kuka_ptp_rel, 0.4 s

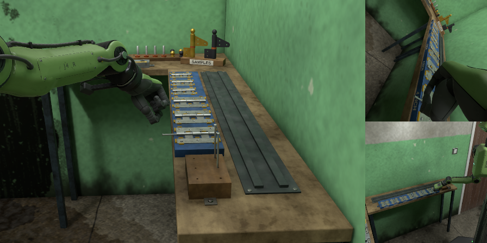R joints -12 15 98 -42 -21, 442 -288 60, 18 -43 -88, 94 35 2, 0, tips 17 40 106, 19 51 108, 6 44 68, -10 41 61. Torso joints 920. Base. Camera -254 -796 406, 78 50 -37, 54 -84 0

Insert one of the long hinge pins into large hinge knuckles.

PTP_REL {A1 0.32, A2 -0.35, A3 -0.14, A4 -0.36, A5 -2.73}
GRIP(0.4)
SET_thumb({thumb_x -0.4, thumb_y -1.2, thumb_z -0.2})
